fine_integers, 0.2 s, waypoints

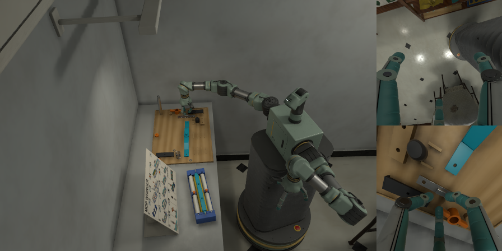R 466 -668 60, 0 0 -100, 96 -29 0, 28, tips 0 -22 147, 19 11 147, -19 11 147. L 253 359 330, 0 0 -100, 0 -100 0, 142, tips 0 82 147, 71 -41 147, -71 -41 147. Base. Camera 869 995 1624, -17 -69 -71, -95 29 -6
46647,-66780,6032,25270,18659,-55,2761,0,-2203,14682,1854,1095,14668,-1889,1097,14655,25312,35856,32967,-31415,-1,25,14210,0,8200,14657,7108,-4104,14653,-7107,-4104,14654,0,0,0

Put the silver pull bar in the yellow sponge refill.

46522,-66209,3240,25495,18360,82,2828,0,-2263,14622,1862,1125,14657,-1921,1106,14666,25318,35855,32960,-31425,-1,39,14210,0,8202,14656,7110,-4105,14652,-7109,-4105,14653,-17,6,4
